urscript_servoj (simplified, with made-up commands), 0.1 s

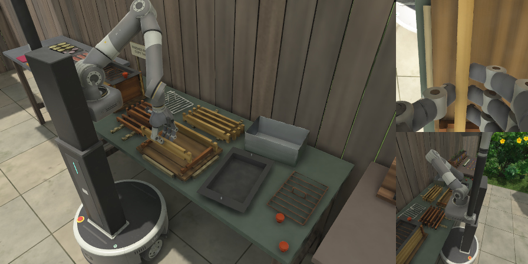R joints 16 52 -67 138 62 59 -151, 156 -343 147, 4 0 -100, 99 -12 4, 9, tips 0 -18 175, 30 15 178, 0 15 178, -30 15 178. Torso joints 825. Base. Camera -643 -1164 1016, 64 49 -59, 58 -81 -4
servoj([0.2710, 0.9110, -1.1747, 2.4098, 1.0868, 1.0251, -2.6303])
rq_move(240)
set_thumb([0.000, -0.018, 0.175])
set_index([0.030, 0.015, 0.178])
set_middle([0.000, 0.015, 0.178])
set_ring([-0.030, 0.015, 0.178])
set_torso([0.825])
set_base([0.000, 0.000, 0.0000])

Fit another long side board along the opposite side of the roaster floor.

servoj([0.3366, 0.9389, -1.1231, 2.4196, 1.1611, 0.9996, -2.7087])
rq_move(255)
set_thumb([0.000, 0.009, 0.162])
set_index([0.030, 0.000, 0.172])
set_middle([0.000, 0.000, 0.172])
set_ring([-0.030, 0.000, 0.172])
set_base([0.000, 0.000, 0.0004])
